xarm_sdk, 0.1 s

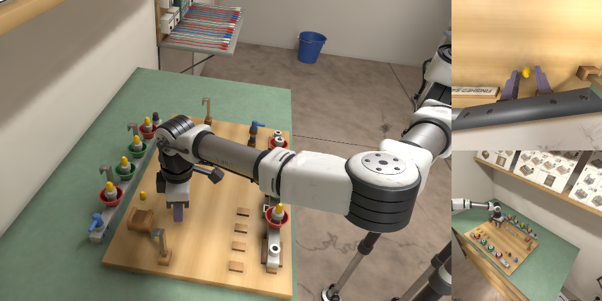R 768 144 43, -1 0 -100, -25 97 0, 31. Base. Camera 638 628 652, 5 -77 -64, -99 -14 9
arm.set_servo_cartesian([767.5, 144.2, 42.6, -179.9, -0.4, -165.5])
arm.set_gripper_position(238)
base.move(0.0, 0.0, 0.0)

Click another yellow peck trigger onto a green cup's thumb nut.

arm.set_servo_cartesian([767.5, 144.2, 37.6, -179.9, -0.3, -165.5])
